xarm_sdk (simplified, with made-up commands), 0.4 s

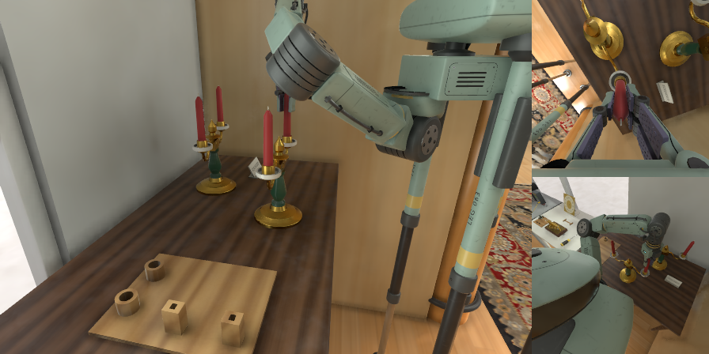R 497 -177 292, 0 -1 -100, 77 -64 0, 18. Base. Camera 567 716 440, -1 -92 -38, -100 1 0
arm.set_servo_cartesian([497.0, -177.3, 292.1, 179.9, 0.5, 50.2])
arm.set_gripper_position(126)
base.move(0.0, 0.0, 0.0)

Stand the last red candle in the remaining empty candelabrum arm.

arm.set_servo_cartesian([497.0, -177.2, 282.2, 179.9, 0.5, 50.3])
arm.set_gripper_position(72)
base.move(0.0, 0.1, 0.0)
